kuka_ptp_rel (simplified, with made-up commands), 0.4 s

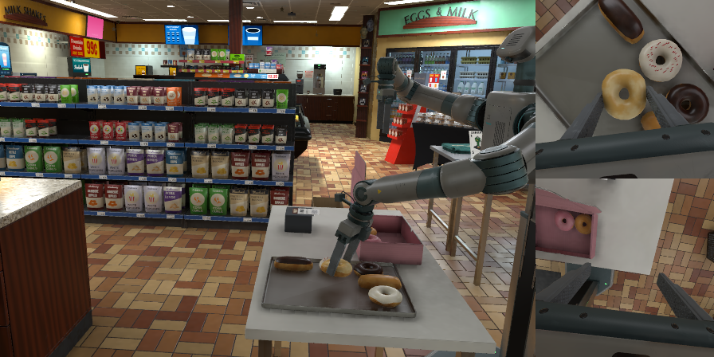R joints 108 65 -79 123 -68 108 -117, 447 -344 415, 0 0 -100, 0 -100 0, 128. L joints 78 52 -100 93 78 -53 9, 677 320 69, 26 -18 -95, -58 -82 0, 80. Torso joints 777. Base. Camera 830 1578 630, 5 -97 -23, -100 -6 2

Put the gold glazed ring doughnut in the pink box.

R: PTP_REL {A1 0.06, A2 -0.06, A3 0.02, A4 -0.09, A5 0.06, A6 0.07, A7 -0.01}
L: PTP_REL {A1 1.04, A2 4.46, A3 0.19, A4 18.81, A5 -12.67, A6 -7.37, A7 32.53}
L: GRIP(79.9)
